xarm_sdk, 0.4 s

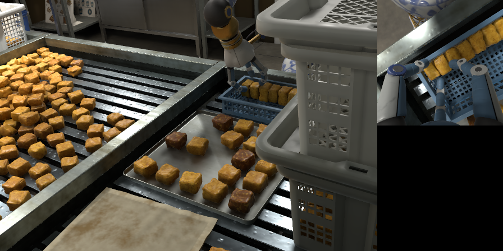R 374 -95 59, -38 18 -91, 84 49 -25, 46, tips 0 -34 147, 25 14 146, -26 16 147. Base. Camera 1372 419 590, -68 -52 -51, -56 82 -10
arm.set_servo_cartesian([373.9, -95.4, 58.9, -164.5, -19.6, 115.0])
arm.set_gripper_position(278)
arm.move_thumb(0.0, -33.7, 146.5)
arm.move_index(25.4, 14.2, 145.5)
arm.move_middle(-26.2, 16.3, 146.6)
base.move(0.0, 0.0, 0.0)

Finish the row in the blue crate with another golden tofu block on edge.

arm.set_servo_cartesian([372.0, -93.9, 67.8, -164.4, -19.6, 114.8])
arm.set_gripper_position(348)
arm.move_thumb(0.0, -36.7, 146.5)
arm.move_index(31.9, 17.6, 146.6)
arm.move_middle(-31.9, 18.7, 146.4)
base.move(-0.1, 0.0, 0.0)
